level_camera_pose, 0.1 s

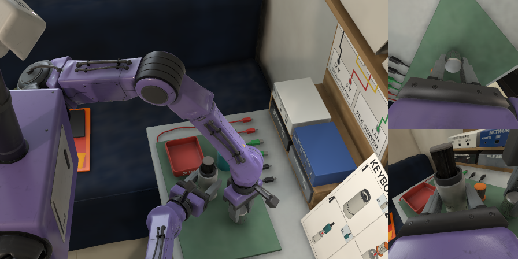R 48 1239 913, 55 19 81, 83 0 -56, 55. L 135 1263 822, 0 100 0, -77 0 -63, 37. Camera 1314, 1 75 66, 100 -1 0
R512810478555519581583500444055 L534816455500600500423500437037

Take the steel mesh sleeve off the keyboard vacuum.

R512810478555519581583500444045 L534817455500600500423500437027
